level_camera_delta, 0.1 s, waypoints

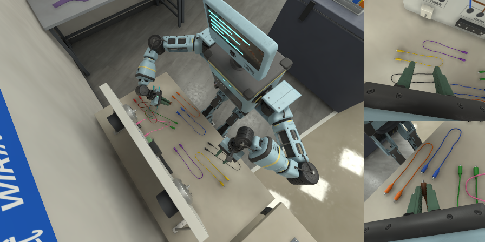R -110 1050 562, 74 67 -7, -10 0 -99, 11. L 198 872 143, -30 92 -27, -67 0 74, 41. Base. Camera 1133, -1 93 37, 100 1 0

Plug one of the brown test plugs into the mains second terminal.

R500438505500534499489 L510498509508487491503 B501501500
